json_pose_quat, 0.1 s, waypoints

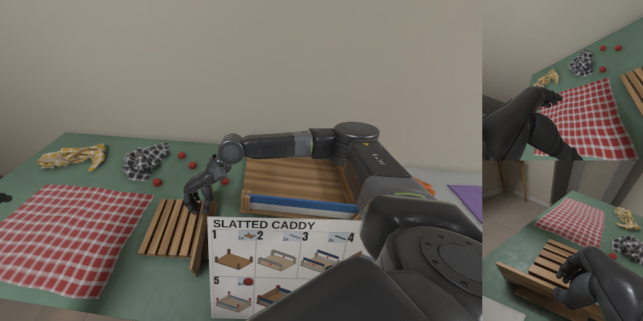R 370 -37 134, -35 14 -93, 46 89 -3, 15, tips 15 32 125, 22 62 125, 4 61 125, -12 63 122, -28 64 109. L 401 339 313, 0 0 -100, -98 17 0, 96, tips 15 12 123, 21 -106 124, 4 -106 125, -13 -107 122, -28 -104 102. Base. Head -25 45. Camera 65 -33 627, 64 -30 -71, -42 -91 0
{"right": {"position": [0.370, -0.037, 0.134], "rotation": [0.191, -0.234, -0.953, -0.029], "gripper": 0.015, "thumb": [0.015, 0.032, 0.125], "index": [0.022, 0.062, 0.125], "middle": [0.004, 0.061, 0.125], "ring": [-0.012, 0.063, 0.122], "little": [-0.028, 0.064, 0.109]}, "left": {"position": [0.401, 0.339, 0.313], "rotation": [0.002, -0.642, 0.766, -0.001], "gripper": 0.096, "thumb": [0.015, 0.012, 0.123], "index": [0.021, -0.106, 0.124], "middle": [0.004, -0.106, 0.125], "ring": [-0.013, -0.107, 0.122], "little": [-0.028, -0.104, 0.102]}, "base": [0.000, 0.000, 0.000], "head": [-0.438, 0.784]}

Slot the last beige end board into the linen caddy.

{"right": {"position": [0.370, -0.038, 0.127], "index": [0.021, 0.061, 0.125], "middle": [0.004, 0.060, 0.124], "ring": [-0.012, 0.062, 0.121]}, "left": {"rotation": [0.003, -0.644, 0.765, -0.002]}, "head": [-0.439, 0.794]}
